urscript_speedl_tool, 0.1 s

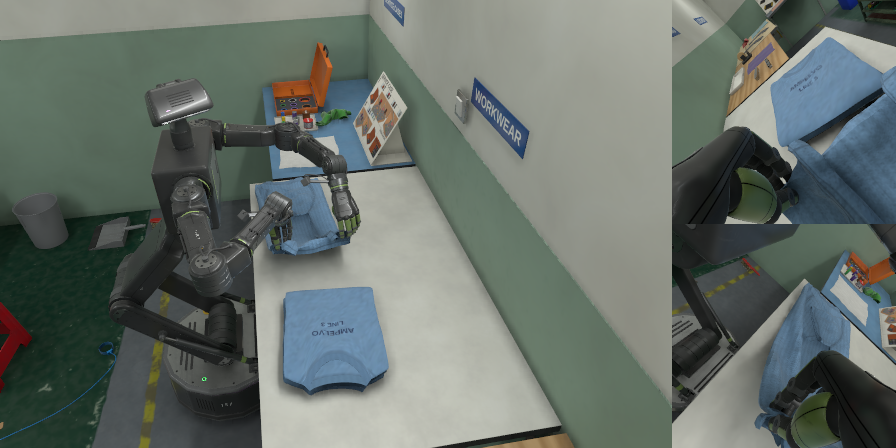R -214 1027 1232, 3 99 -10, -22 11 97, 2, tips 14 33 125, 22 49 125, 4 51 126, -13 49 123, -28 49 109. L 0 1027 1279, 9 99 -8, -22 10 97, 2, tips 15 -36 125, 21 -54 126, 2 -52 126, -13 -49 123, -28 -49 109. Base. Camera 1173, -1 61 79, 100 2 0

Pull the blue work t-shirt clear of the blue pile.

speedl(in_tool([0.005, 0.012, -0.122, 0.14, -0.01, 0.00]), a=5) # right
rq_move(255) # right
set_thumb([0.000, 0.000, 0.000]) # right
set_index([0.000, 0.000, 0.000]) # right
set_middle([0.000, 0.000, 0.000]) # right
set_ring([0.000, 0.000, 0.000]) # right
set_little([0.000, 0.000, 0.000]) # right
speedl(in_tool([-0.004, 0.002, -0.117, 0.11, 0.02, 0.00]), a=5) # left
rq_move(255) # left
set_thumb([0.000, 0.000, 0.000]) # left
set_index([0.000, 0.000, 0.000]) # left
set_middle([0.000, 0.000, 0.000]) # left
set_ring([0.000, 0.000, 0.000]) # left
set_little([0.000, 0.000, 0.000]) # left
set_base([0.000, 0.000, 0.00])
